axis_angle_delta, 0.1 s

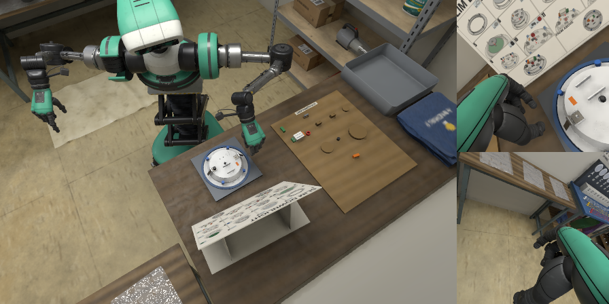R 398 -382 1013, 0 0 -100, 100 1 0, 55, tips 15 -1 125, 15 94 125, 6 43 74, -10 40 66, -22 39 60. L 490 363 905, 1 0 -100, -91 -42 0, 13, tips 15 -27 125, 15 -67 126, 6 -43 75, -10 -40 66, -22 -39 60. Base. Camera 1056 301 1870, -50 -2 -87, 1 100 -3

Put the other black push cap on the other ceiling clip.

right position: 0.0 0.0 0.0; rotation: -0.97 0.00 -0.24 0.1; gripper: 5.4; thumb: 0.0 0.0 0.0; index: 0.0 0.0 0.1; middle: 0.0 0.0 0.0; ring: 0.0 0.0 0.0; little: 0.0 0.0 0.0
left position: -1.3 5.7 0.1; rotation: 0.30 0.11 0.95 1.6; gripper: 1.3; thumb: 0.0 -0.1 0.0; index: 0.0 0.0 0.0; middle: 0.0 0.0 -0.1; ring: 0.0 0.0 -0.1; little: 0.0 0.0 0.0
base: 0.0 0.0 0.0
